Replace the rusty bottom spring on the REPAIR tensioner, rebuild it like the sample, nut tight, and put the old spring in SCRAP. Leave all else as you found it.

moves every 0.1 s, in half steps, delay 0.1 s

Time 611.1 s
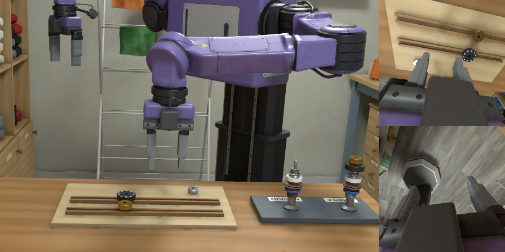C514 R413555626500600500427500569094e479450637 L494585493499600499400499493048e574524506

L623462496e615484528
L625464497
L625466497
L625464497
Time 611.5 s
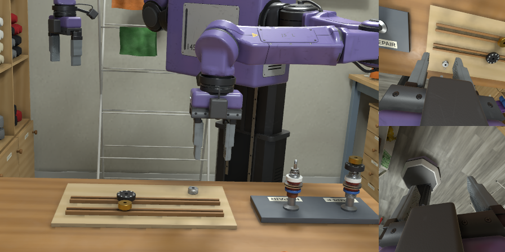C514 R412555626500600500427500569094e479450637 L516578492499600499400499493048e595520511

L625464497
L625464497
L625464497
L614486496
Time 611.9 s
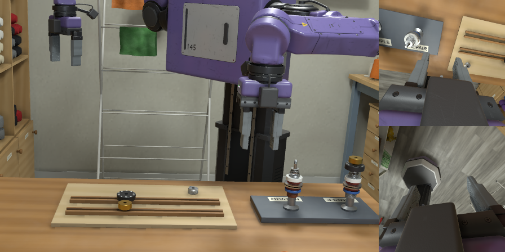C514 R413555626500600500427500569094e479450637 L538572492499600500400499493048e614518522

L592526497
L561560498
L531574499
L512566499
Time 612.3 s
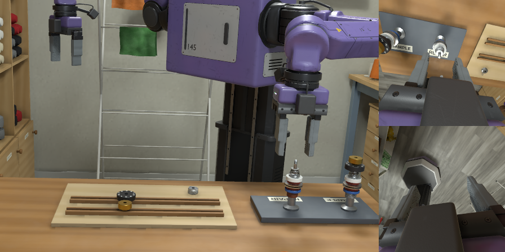C514 R413555626500600500427500569094e479450637 L554576491500600500400500493048e626517533

L502550501
L499532502
hold
hold
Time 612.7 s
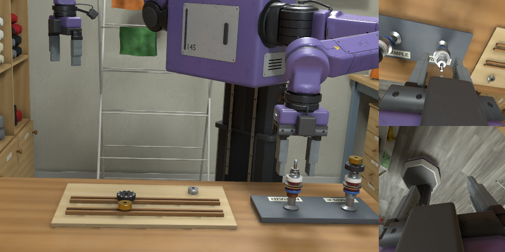C514 R413555626500600500427500569094e479450637 L554585492500600500400500493048e626518533

hold
L500500500500500500460
L500500500500500500460
L500500500500500500460
hold
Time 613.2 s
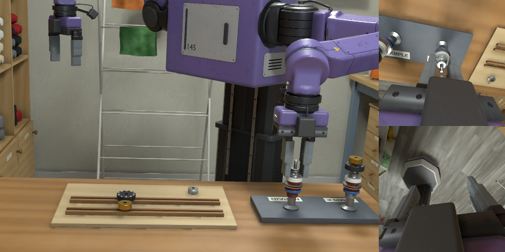C514 R413555626500600500427500569094e479450637 L554585491500600500400500493021e626518533

L500496500
L500480500
L500462500
L500442500
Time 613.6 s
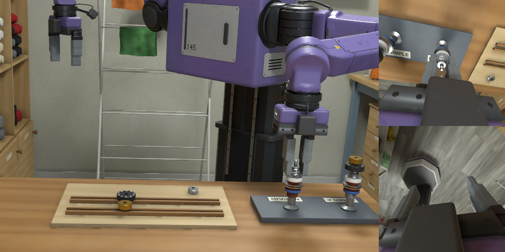C514 R413555626500600500427500569094e479450637 L554584491500600500400500493021e626518533

L494434499
L469442494
L438462491
L409492486
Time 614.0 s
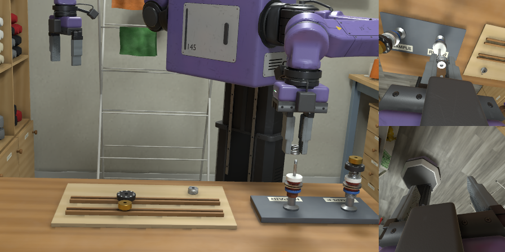C514 R413555626500600500427500569094e479450637 L552573491500600500400500493021e626517533

L393516483
L387532482
L387536482
L387536482e405516444
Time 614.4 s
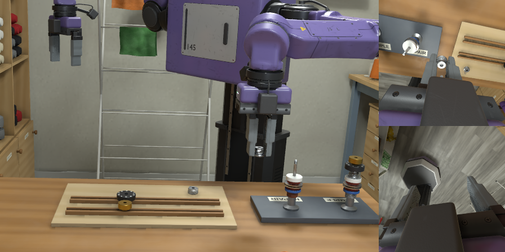C514 R412555626500600500427500569094e479450637 L533575488501600501400501493021e612518520

L387536482e401520451
L386538484e396522458
L384536483e395518466
L384538483e393520474
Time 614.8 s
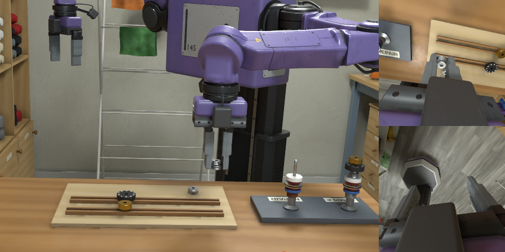C514 R413555626500600500427500569094e479450637 L512582485501600501400501493021e594521510

L387538482
L395550484
L410560484
L441570490
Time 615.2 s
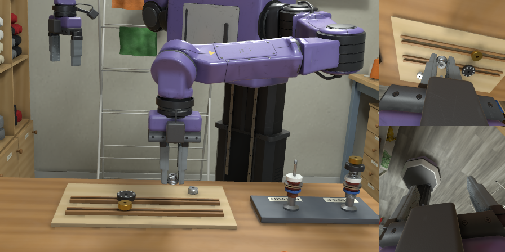C514 R412555626500600500427500569094e479450637 L492589482501600501400501493021e574524506

L469568494e466534506
L493554497
L501536498
L503518499
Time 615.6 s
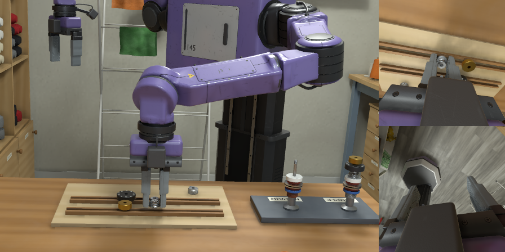C514 R412555626500600500427500569094e479450637 L486600481500600500400500493021e564529507

hold
hold
hold
hold
hold
